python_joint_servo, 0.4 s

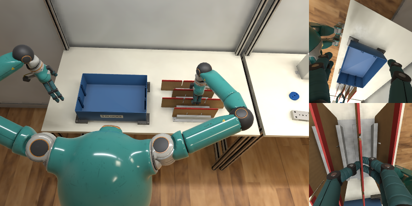R joints 103 99 -92 105 -74 84 26, 411 -426 92, -9 0 -100, -100 0 9, 0, tips 0 -6 144, 12 8 145, -12 8 146. L joints 129 99 -84 121 -55 89 72, 360 259 260, 7 -20 -98, 94 34 0, 126, tips 0 75 145, 12 -74 147, -12 -74 147. Torso joints 454. Base. Camera -249 -167 1150, 51 -3 -86, 1 -100 4
right.servo_j([1.804, 1.721, -1.603, 1.832, -1.286, 1.464, 0.457])
right.gripper.move(0.000)
right.move_thumb(0.000, -0.006, 0.144)
right.move_index(0.012, 0.008, 0.145)
right.move_middle(-0.012, 0.008, 0.146)
left.servo_j([2.260, 1.721, -1.465, 2.114, -0.959, 1.559, 1.265])
left.gripper.move(0.126)
left.move_thumb(0.000, 0.075, 0.145)
left.move_index(0.012, -0.074, 0.147)
left.move_middle(-0.012, -0.074, 0.147)
torso.move(0.454)
base.move(0.000, 0.000, 0.000)

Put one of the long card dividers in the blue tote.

right.servo_j([1.873, 1.735, -1.533, 1.800, -1.243, 1.603, 0.452])
right.move_thumb(0.000, 0.014, 0.132)
right.move_index(0.012, -0.009, 0.138)
right.move_middle(-0.012, -0.009, 0.138)
